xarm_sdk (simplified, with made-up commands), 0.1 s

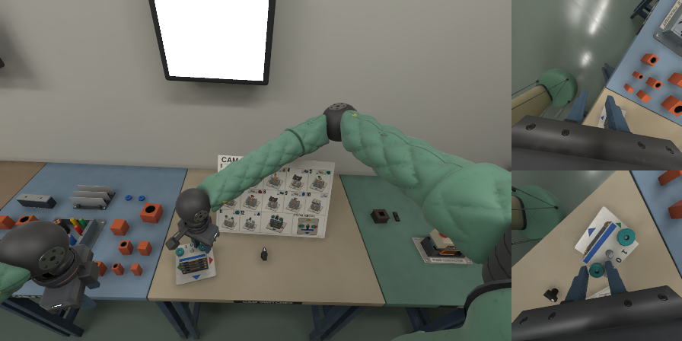R 632 -53 992, 0 0 -100, 93 36 0, 32. L 648 222 1101, 0 0 -100, 87 -50 0, 33. Base. Camera 274 112 1681, 49 -54 -69, -70 -71 5
right.set_servo_cartesian([632.1, -52.9, 992.4, -179.8, 0.1, 110.9])
right.set_gripper_position(244)
left.set_servo_cartesian([647.8, 222.3, 1101.4, -179.9, 0.1, 60.1])
left.set_gripper_position(256)
base.move(0.0, 0.0, 0.0)

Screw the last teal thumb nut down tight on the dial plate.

right.set_servo_cartesian([631.7, -52.6, 993.1, -179.7, 0.1, 139.4])
left.set_servo_cartesian([647.9, 222.2, 1101.4, -179.9, 0.2, 60.1])
base.move(0.0, -0.1, 0.0)
